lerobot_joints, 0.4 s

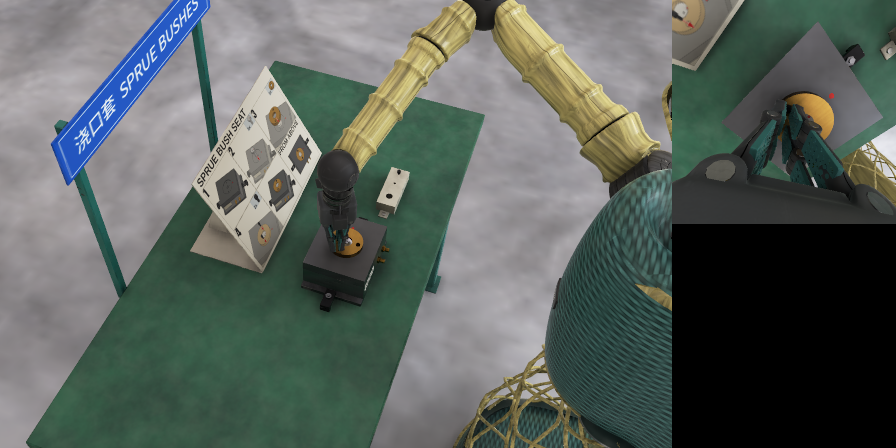R joints 113 35 56 111 102 66 130, 682 -102 113, 0 0 -100, -89 -47 0, 8. Torso joints 655. Camera 392 901 1477, 17 -60 -78, -95 -31 2
{"j1.pos": 113.2, "j2.pos": 35.1, "j3.pos": 56.4, "j4.pos": 111.3, "j5.pos": 101.6, "j6.pos": 65.5, "j7.pos": 130.4, "grip.pos": 7, "t1.pos": 654.7}

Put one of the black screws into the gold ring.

{"j1.pos": 113.1, "j2.pos": 35.0, "j3.pos": 56.3, "j4.pos": 111.2, "j5.pos": 101.7, "j6.pos": 65.5, "j7.pos": 130.3, "grip.pos": 21, "t1.pos": 654.7}
